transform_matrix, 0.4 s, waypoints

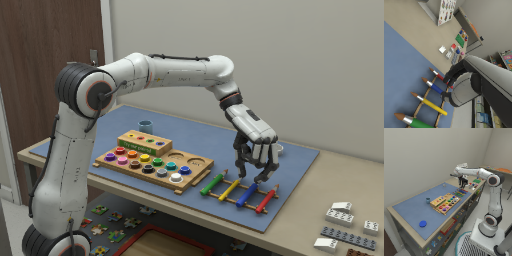R 500 -312 84, -21 3 -98, -11 -99 -1, 28, tips 21 42 177, 34 91 178, 9 91 178, -14 57 94, -30 56 85. Base. Camera -509 -580 677, 84 37 -41, 41 -91 1
matrix: 0.971 -0.111 -0.210 0.500 -0.107 -0.994 0.030 -0.312 -0.212 -0.007 -0.977 0.084; gripper: 0.028; thumb: 0.021 0.042 0.177; index: 0.034 0.091 0.178; middle: 0.009 0.091 0.178; ring: -0.014 0.057 0.094; little: -0.030 0.056 0.085
base: 0.000 0.000 0.000

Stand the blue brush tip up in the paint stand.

matrix: 0.972 -0.111 -0.209 0.500 -0.107 -0.994 0.030 -0.311 -0.211 -0.007 -0.977 0.041; index: 0.034 0.091 0.177; ring: -0.014 0.057 0.095; little: -0.030 0.056 0.084
